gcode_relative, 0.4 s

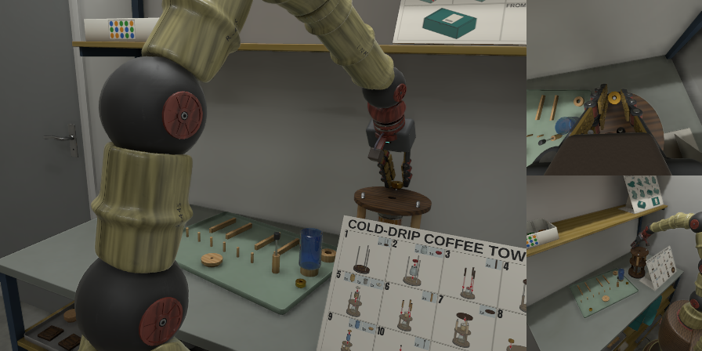R 643 -370 1117, 54 -24 -80, -41 -91 0, 27. Base. Camera -361 -225 1397, 94 17 -28, 19 -98 2

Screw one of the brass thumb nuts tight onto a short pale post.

G91 G1 X-0.1 Y0.9 Z-0.2 A0.0 B0.0 C-16.3 S22.5
